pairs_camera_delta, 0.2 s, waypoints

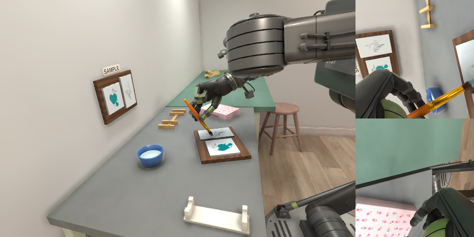R 230 -151 898, -53 81 -27, 79 58 21, 8, tips 15 30 125, 16 63 125, 7 44 75, -10 40 66, -22 39 59. L 66 -7 608, -46 82 -34, 76 17 -63, 8, tips 16 -34 124, 25 -56 125, 6 -58 125, -10 -43 56, -22 -42 51. Base. Camera 341, -11 -92 -38

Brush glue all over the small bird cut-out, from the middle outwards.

R: position x=+0 y=-1 z=+0 thumb thumb_x=+0 thumb_y=+0 thumb_z=+0 index index_x=+0 index_y=+0 index_z=+0 middle middle_x=+0 middle_y=+0 middle_z=+0 ring ring_x=+0 ring_y=+0 ring_z=+0 little little_x=+0 little_y=+0 little_z=+0 | L: position x=-7 y=-6 z=-10 grip=-8 thumb thumb_x=+3 thumb_y=-17 thumb_z=-6 index index_x=-3 index_y=+9 index_z=-4 middle middle_x=-1 middle_y=+7 middle_z=-4 ring ring_x=+0 ring_y=+0 ring_z=+0 little little_x=+0 little_y=+0 little_z=+0 | base forward=+0 left=+0 turn_left=+0.0
